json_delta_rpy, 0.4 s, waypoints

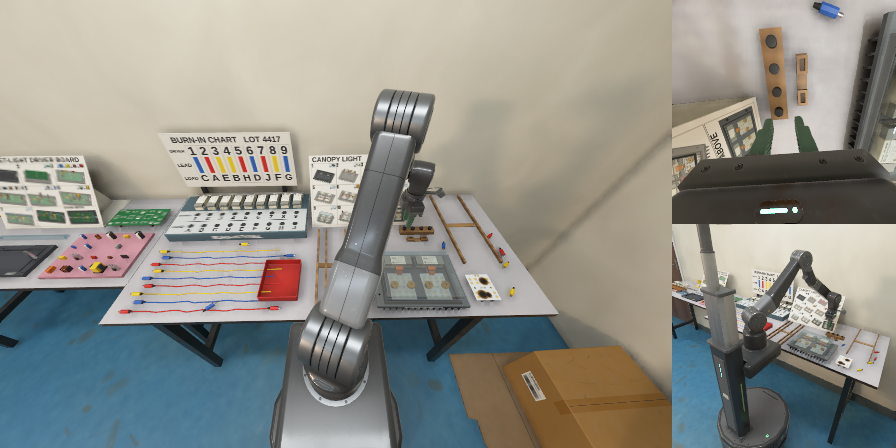R 563 -290 76, 0 0 -100, -100 -3 0, 30. Base. Head 0 45. Camera -86 -2 709, 71 0 -71, 0 -100 0

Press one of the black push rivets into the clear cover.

{"arm": {"position": {"x": 10.3, "y": -1.6, "z": -45.2}}, "base": {"forward": 0.0, "left": 0.1, "turn_left": 0.0}}
